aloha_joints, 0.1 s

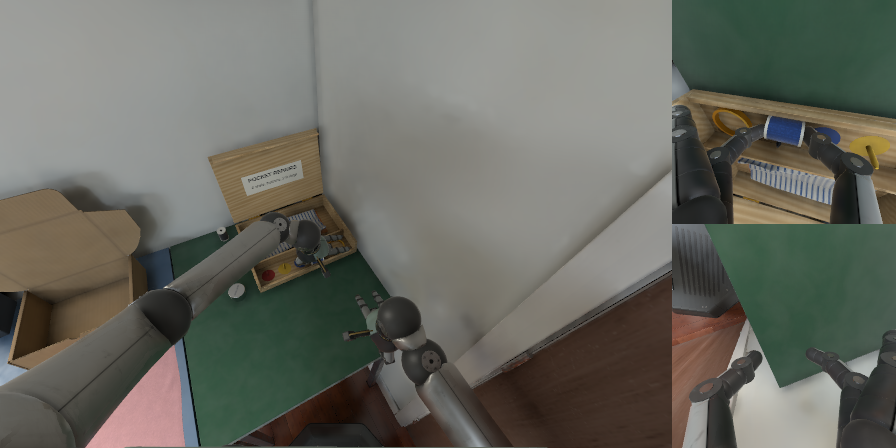R joints -12 13 -29 120 4 -93 13, 382 -106 69, 20 3 -98, 95 25 20, 50, tips 0 -35 145, 23 103 129, 0 33 146, -23 102 129. L joints 41 14 -52 65 -49 -55 30, 643 64 36, 36 -5 -93, -39 90 -20, 37, tips 0 28 145, 23 -100 132, 0 -27 147, -23 -98 133. Torso joints 848. Base. Head 0 49. Camera 132 0 791, 65 0 -76, 0 -100 0
[0.722, 0.238, -0.913, 1.139, -0.854, -0.954, 0.519, 0.29, 0.000, 0.028, 0.145, 0.023, -0.100, 0.132, 0.000, -0.027, 0.147, -0.023, -0.098, 0.133, -0.205, 0.218, -0.508, 2.099, 0.071, -1.622, 0.222, 0.40, 0.000, -0.035, 0.145, 0.023, 0.103, 0.129, 0.000, 0.033, 0.146, -0.023, 0.102, 0.129, 0.848, 0.000, 0.000, 0.000, 0.001, 0.856]

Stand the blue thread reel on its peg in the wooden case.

[0.721, 0.238, -0.915, 1.138, -0.852, -0.952, 0.518, 0.16, 0.000, 0.004, 0.135, 0.023, -0.094, 0.137, 0.000, 0.011, 0.129, -0.023, -0.094, 0.137, -0.205, 0.218, -0.508, 2.099, 0.071, -1.623, 0.221, 0.39, 0.000, -0.034, 0.145, 0.023, 0.103, 0.129, 0.000, 0.033, 0.146, -0.023, 0.103, 0.129, 0.848, 0.000, 0.000, 0.000, -0.002, 0.856]
